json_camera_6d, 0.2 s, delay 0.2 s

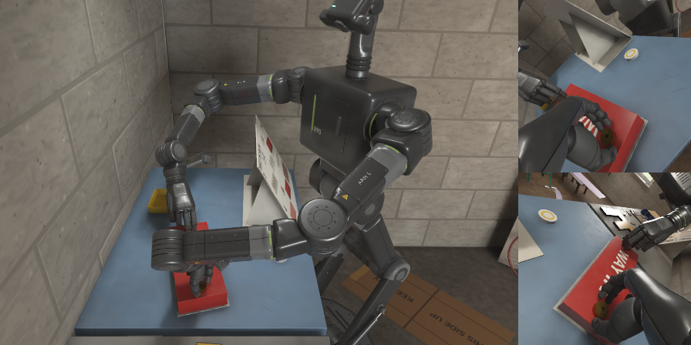R -214 160 1117, -3 87 49, 38 46 -80, 31, tips 16 24 124, 24 70 125, 6 70 125, -10 40 66, -22 39 60. L -143 277 909, -3 87 48, -23 47 -85, 30, tips 14 -24 124, 23 -70 125, 6 -69 125, -10 -40 66, -21 -39 59. Base. Camera 750, 3 -87 -49
{"right": {"position": [-0.214, 0.160, 1.117], "rotation": [0.926, -0.162, 0.341, 0.376, 0.462, -0.803], "gripper": 0.031, "thumb": [0.016, 0.024, 0.124], "index": [0.024, 0.070, 0.125], "middle": [0.006, 0.070, 0.125], "ring": [-0.010, 0.040, 0.066], "little": [-0.022, 0.039, 0.060]}, "left": {"position": [-0.143, 0.277, 0.909], "rotation": [0.972, 0.135, -0.193, -0.234, 0.466, -0.853], "gripper": 0.030, "thumb": [0.014, -0.024, 0.124], "index": [0.023, -0.070, 0.125], "middle": [0.006, -0.069, 0.125], "ring": [-0.010, -0.040, 0.066], "little": [-0.021, -0.039, 0.059]}, "base": [0.000, 0.000, 0.000]}

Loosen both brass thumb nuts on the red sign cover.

{"right": {"position": [-0.214, 0.160, 1.117], "rotation": [0.927, -0.163, 0.339, 0.375, 0.462, -0.804], "gripper": 0.022, "thumb": [0.015, 0.029, 0.124], "index": [0.024, 0.065, 0.125], "middle": [0.007, 0.066, 0.125], "ring": [-0.010, 0.040, 0.066], "little": [-0.021, 0.039, 0.059]}, "left": {"position": [-0.143, 0.277, 0.909], "rotation": [0.973, 0.131, -0.189, -0.229, 0.465, -0.856], "gripper": 0.022, "thumb": [0.015, -0.028, 0.124], "index": [0.023, -0.063, 0.125], "middle": [0.006, -0.065, 0.125], "ring": [-0.010, -0.040, 0.066], "little": [-0.021, -0.039, 0.059]}, "base": [0.000, 0.000, 0.000]}
